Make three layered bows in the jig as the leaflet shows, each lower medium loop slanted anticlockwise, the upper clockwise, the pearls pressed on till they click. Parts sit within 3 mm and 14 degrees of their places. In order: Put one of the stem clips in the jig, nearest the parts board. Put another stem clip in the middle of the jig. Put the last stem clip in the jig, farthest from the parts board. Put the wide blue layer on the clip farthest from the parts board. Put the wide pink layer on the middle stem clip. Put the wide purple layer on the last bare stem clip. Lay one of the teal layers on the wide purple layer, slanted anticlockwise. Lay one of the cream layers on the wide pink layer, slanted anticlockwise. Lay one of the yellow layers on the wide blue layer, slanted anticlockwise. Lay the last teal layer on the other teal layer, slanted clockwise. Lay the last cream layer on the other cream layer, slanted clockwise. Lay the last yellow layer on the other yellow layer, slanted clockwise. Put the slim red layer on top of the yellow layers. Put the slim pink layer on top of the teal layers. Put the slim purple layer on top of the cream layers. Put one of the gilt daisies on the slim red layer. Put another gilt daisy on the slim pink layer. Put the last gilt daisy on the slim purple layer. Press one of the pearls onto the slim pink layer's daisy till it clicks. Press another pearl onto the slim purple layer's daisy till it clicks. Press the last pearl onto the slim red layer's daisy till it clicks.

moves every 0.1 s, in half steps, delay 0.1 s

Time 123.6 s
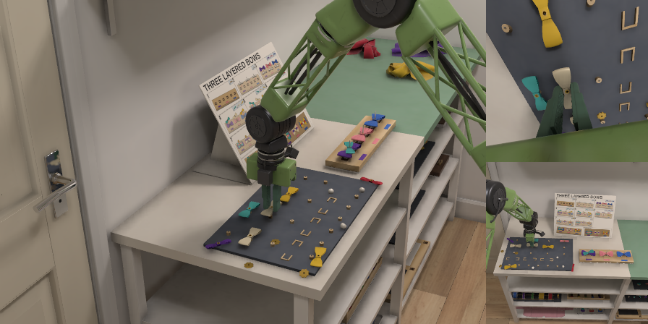C527 R511724625500600501589500455014e568575570

R558480578500490500500
R560484582500490500500
R560488582500492500500
R560488582500492500500
R560488582502490499500
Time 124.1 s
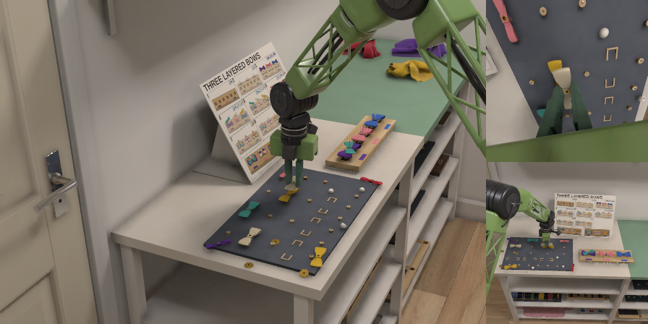C527 R527719646500600500593500463014e579575581

R560490582502490499500
R562488583500490500500
R561488584500490500500
R560488582502492499500
R559488580502492499500
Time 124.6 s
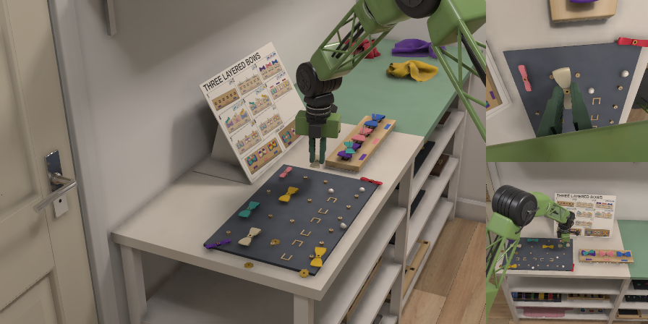C527 R544715669500600500596500472014e590579592

R560490582500490500500
R561490584500490500500
R560490582500490500500
R560488582502490499500
R561490584502492499500
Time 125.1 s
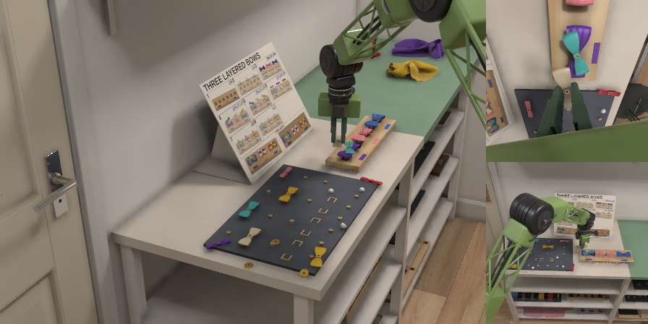C527 R560712692500600499598500481014e600585604

R560488582500492500500
R559490580501490502500
R557494576502490499500
R553496572502492499500
R543502559500494500500
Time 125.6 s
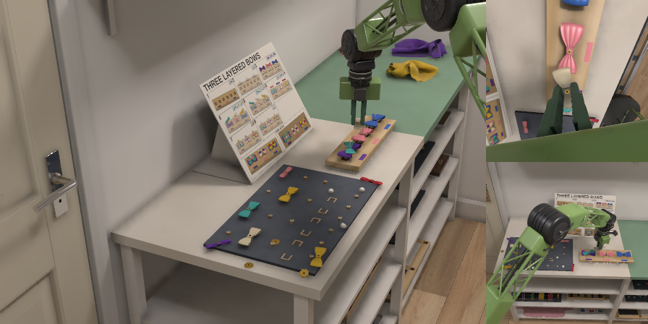C527 R577709714500600500599500490014e610594616

R534506545500496500500
R522510529502496499500
R511512517
hold
hold
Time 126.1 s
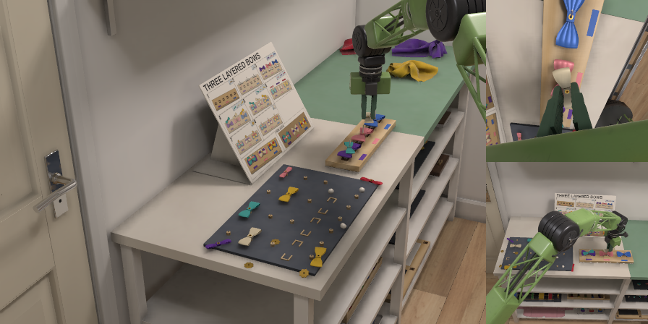C527 R585711725500600500600500494014e614601623

R500500500
hold
hold
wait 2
R494502496
R487506496
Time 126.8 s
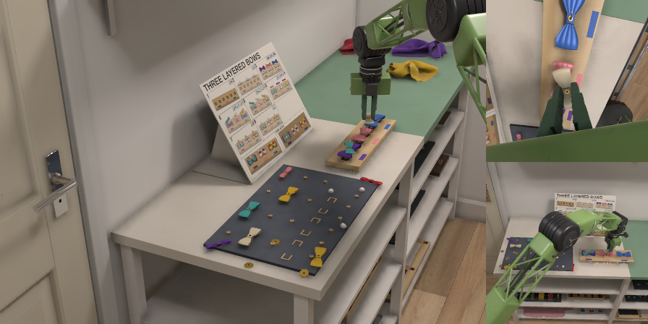C527 R585711726500600500600500494014e614602623

R484506495
R487508496
R491506496
R495508498
R497508499
